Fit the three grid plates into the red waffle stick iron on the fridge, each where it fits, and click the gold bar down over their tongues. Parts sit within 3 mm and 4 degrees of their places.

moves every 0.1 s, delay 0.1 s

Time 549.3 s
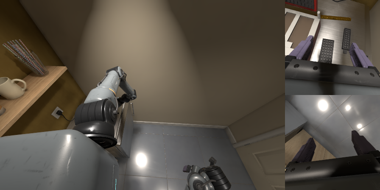C551 R576686248499600504584503445094e515651186 L419709382419559498498500600094e460599367 E583550

R500518500e501519500 L500518500e499517500
R500519500e500520500 L500519500e499518500
R500519500e500520500 L500520500e500519500
R500518500e501520500 L500518500e500518500
R500514500e503519499 L500514500e499514502
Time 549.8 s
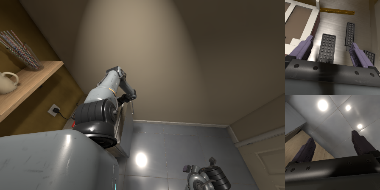C550 R574683249499600504583503445094e513648188 L418706385419559499498500600094e459596369 E583550

R500508500e502513499 L500508501e499507501
hold
hold
hold
hold
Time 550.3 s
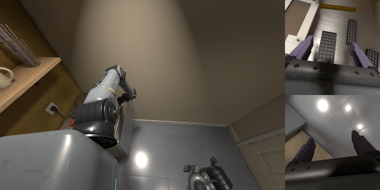C550 R573678249499600504584503445094e513645187 L416701384420559498498500600094e457591369 E583550

hold
L500501499500500500478
L499501499
L497503499
L496504498
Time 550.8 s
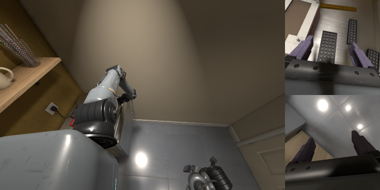C550 R573678249499600504584503445094e513645187 L416702384420559498498500600094e457591369 E583550

L496505497
L496505497
L495505498
L495506498
L496508497
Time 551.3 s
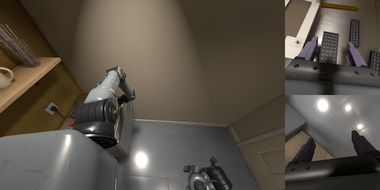C550 R573679249499600504584503445094e513645187 L413705383419559498498500600072e457593369 E583550

L497511497
L498513499
L499514499
L500514499
L500512500
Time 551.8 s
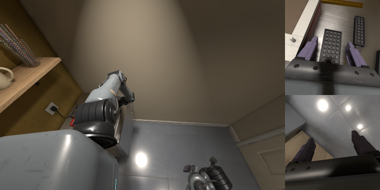C550 R573679249499600504584503445094e513645187 L412711382419559498498500600072e457599367 E583550

L500508500
L500504500
hold
hold
L500501500500500500460
L500501500500500500460
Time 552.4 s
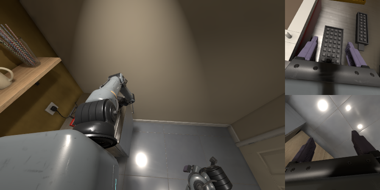C550 R573679249499600504584503445094e513645187 L412714382419559498498500600072e458603365 E583550

L500500500500500500460
hold
hold
L500500500500500500460
L500500500500500500490
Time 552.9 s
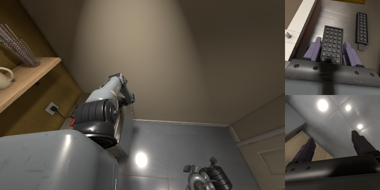C550 R573679249499600504584503445094e513645187 L412714382419559498498500600056e458603365 E583550

L500500500500500500490
L500500500500500500490
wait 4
L500494500
L500487500
L499475501
L499466499500500500500
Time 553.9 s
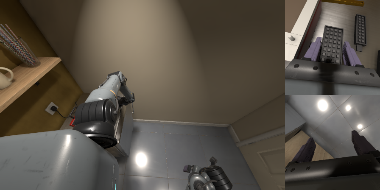C550 R573679249499600504584503445094e513645187 L412711382420560498498500600056e457600367 E583550

L499461495500501500500
L498461489
L495468480500502500500
L492477472
L488487463499502501500
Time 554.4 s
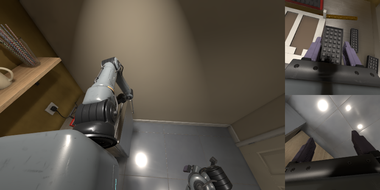C549 R573679249499600504584503445094e513645187 L411692375420560501501499600056e454579371 E583550

L483494459499502501500
L479501463
L478506471500501500500
L482510482
L488512492500501500500
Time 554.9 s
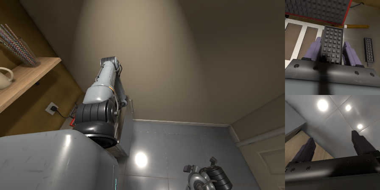C550 R573679249499600504584503445094e513645187 L400691356420560503504500600056e453577371 E583550

L495511498
L498507500
hold
hold
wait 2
L500500500
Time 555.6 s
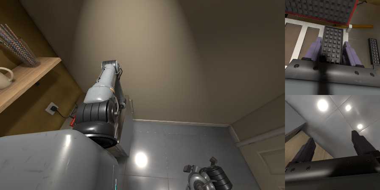C550 R573679249499600504584503445094e513645187 L398696355420560504505500600056e452582370 E583550

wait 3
L500500501
L500501501
L500503500
L500504500500500501500
L500505500
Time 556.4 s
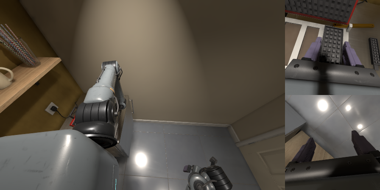C550 R573679249499600504584503445094e513645187 L398697355420560504505500600056e452583370 E583550

L500505500
L500505501
L499504501
L500503500
L500502500
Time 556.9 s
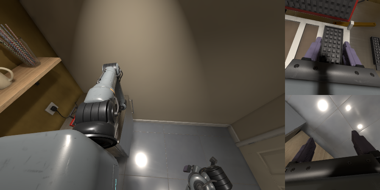C550 R573679249499600504584503445094e513645187 L398699355419559504505500600056e452586370 E583550

hold
hold
L500502500500501500510
L500502500500501500508
hold
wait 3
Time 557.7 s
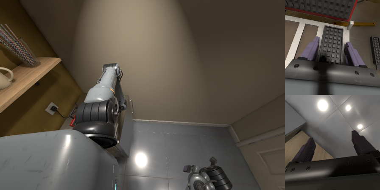C549 R573679249499600504584503445094e513645187 L398699355419559504505500600066e452587370 E583550

L501502499
hold
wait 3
L501498500
L501493501
L500487506
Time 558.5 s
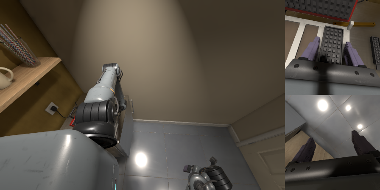C550 R573679249499600504584503445094e513645187 L398699355419559504506500600064e452586370 E583550

L500484513500499500489
L500488525
L499494538
L498499547
L498503550500500501500
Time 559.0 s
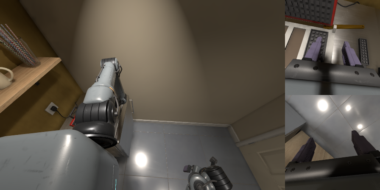C550 R573679249499600504584503445094e513645187 L397693369419559504505500600052e452579371 E583550

L497506550
L497508551500499500500
L496509550
L495511546501500501500
L496514532
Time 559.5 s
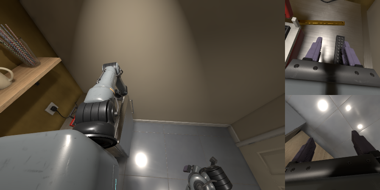C550 R573679249499600504584503445094e513645187 L395697397419558502503501600053e453586370 E583550

L499515516
L500514507
L500512502
L500507500
hold
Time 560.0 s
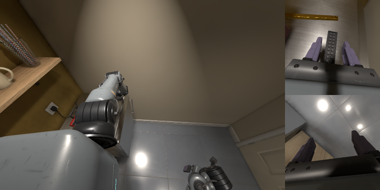C550 R573679249499600504584503445094e513645187 L395704404418557503503500600053e454599367 E583550

L500500501500500500500
hold
hold
hold
L497504500
L494508500
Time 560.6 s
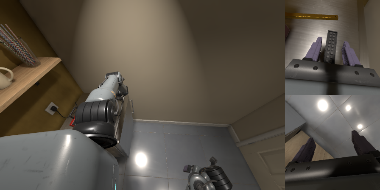C550 R573679249499600504584503445094e513645187 L395704404418557503503500600053e454600366 E583550

L492513500
L492516501
L494516501
L496514500
L498510500
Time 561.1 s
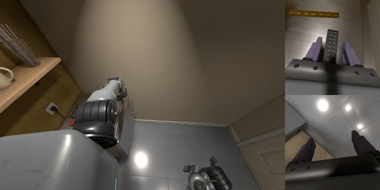C550 R573679249499600504584503445094e513645187 L391711404418557502503500600053e454610362 E583550

L500506500
hold
hold
L500500501500500500460
L500500501500500500460
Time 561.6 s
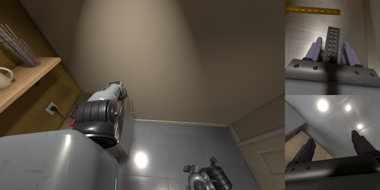C550 R573679249499600504584503445094e513645187 L391714404418557503503500600053e454614360 E583550

L500500500500500500460
hold
L500500500
L500500500500500500460
L500500500500500500490
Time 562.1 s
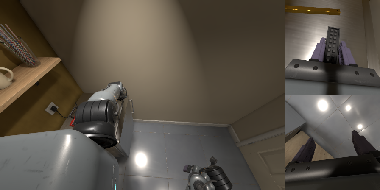C550 R573679249499600504584503445094e513645187 L391714404418557503503500600036e454614359 E583550

L500500500500500500490
L500500500500500500490
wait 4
L500493500
L501485499
L504472499
L509463495
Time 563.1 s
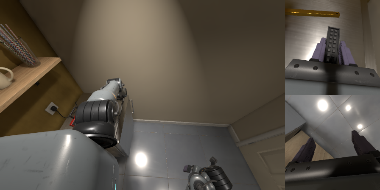C550 R573679249499600504584503445094e513645187 L391710404418557503504500600035e454609362 E583550

L514462488
L518466478
L519473466
L518480456
L514487450500500501500
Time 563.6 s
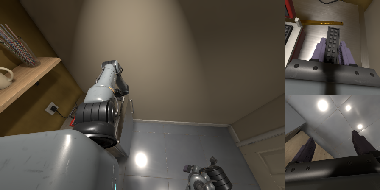C550 R573679249499600504584503445094e513645187 L400692392418558503504500600035e453583370 E583550

L510492448
L506496447499500500500
L502497447
L498499446
L495501447
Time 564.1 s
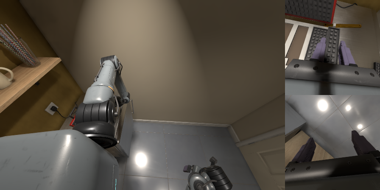C550 R573679249499600504584503445094e513645187 L404688363418558504504500600035e453576371 E583550

L490504449
L487507455500501500500
L487510468
L490511483
L494510494
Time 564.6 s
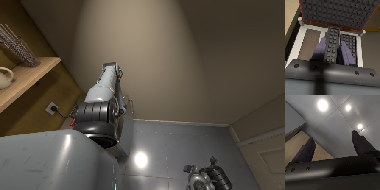C550 R573679249499600504584503445094e513645187 L398692340418557504505500600035e452585370 E583550

L498508499
hold
L500501500
hold
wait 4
L500501500
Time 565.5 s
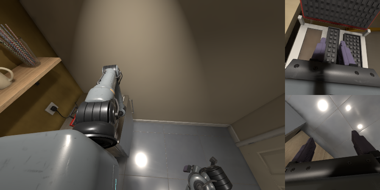C550 R573679249499600504584503445094e513645187 L397695339418558504505500600035e452589369 E583550

L500502500e504502500
L500503500500499501500
L501504501
L500505500
L500506500
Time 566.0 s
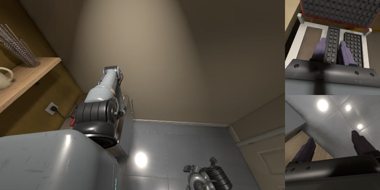C550 R573679249499600504584503445094e513645187 L397697339418557504504500600035e453591369 E583550

L500505500
L500504500
L500503500
L500502500
hold
hold
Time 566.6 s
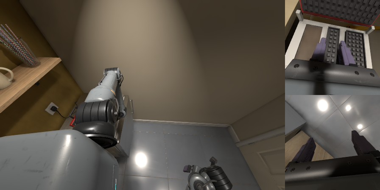C550 R573679249499600504584503445094e513645187 L397699339418557504504500600035e453593368 E583550

L500502500500500500510
L500502500500500500508
hold
hold
hold
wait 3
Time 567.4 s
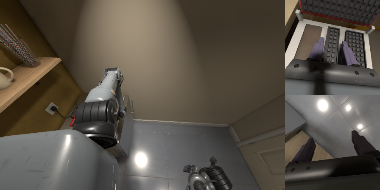C550 R573679249499600504584503445094e513645187 L397699339418557504504500600043e453593368 E583550

L501497500
L502492501
L503487506
L506485512500500499519
L512488526500501499500
L518493538500502498500
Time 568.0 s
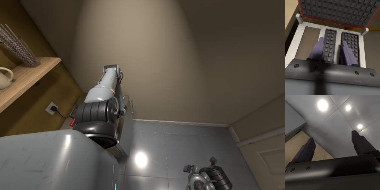C550 R573679249499600504584503445094e513645187 L399694342418557504504500600043e453588370 E583550

L520497546500502497500
L519500549500503497500
L518503550499503497500
L518504550499503497500
L518504550500504496500
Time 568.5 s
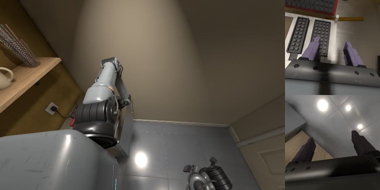C550 R573679249499600504584503445094e513645187 L409693367421561507509500600062e453578371 E583550

L517504551500504496500
L516504551500503497500
L516504551500503497500
L516505550500504496500
L515506550500504496500
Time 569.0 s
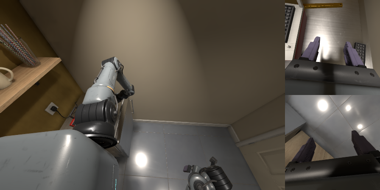C550 R573679249499600504584503445094e513645187 L418695395426566511515501599062e454580371 E583550

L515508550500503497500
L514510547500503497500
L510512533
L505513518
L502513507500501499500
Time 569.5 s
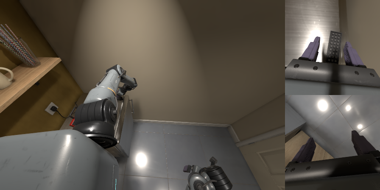C550 R573679249499600504584503445094e513645187 L425700420430570514520501598062e458593369 E583550

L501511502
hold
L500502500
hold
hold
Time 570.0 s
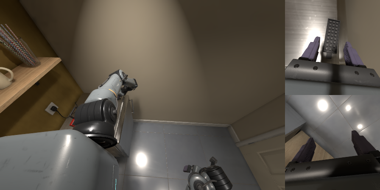C550 R573679249499600504584503445094e513645187 L426704422431571514521500598062e460598367 E583550

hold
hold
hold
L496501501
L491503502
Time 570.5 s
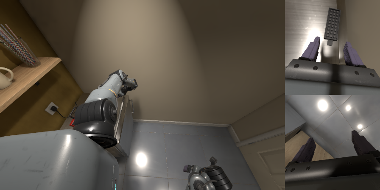C550 R573679249499600504584503445094e513645187 L426704422431571514521500598062e460598367 E583550

L484505503
L476506504
L471508505
L470509505
L474510504
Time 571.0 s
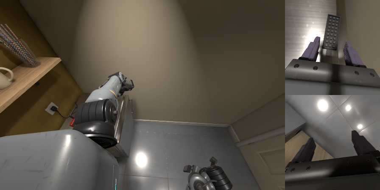C550 R573679249499600504584503445094e513645187 L415707424431571514521500598062e458602366 E583550

L479511504501500501500
L486511503
L494510501
L498508501
L500505500e503509494
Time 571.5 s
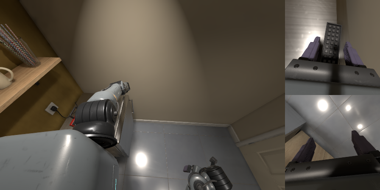C550 R573679249499600504584503445094e513645187 L405713425430570514520500598062e458615359 E583550

Le500498501
hold
hold
L501501500500500499460
L500501500500500500460
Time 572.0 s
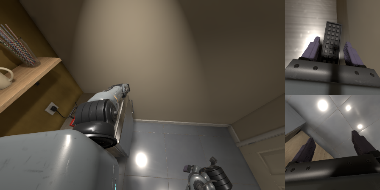C550 R573679249499600504584503445094e513645187 L405714425430570515521500598062e459618358 E583550

L499500501500500500460
L501501499
L500499500500500500460
L500499501500500500460
L500499500500500500490
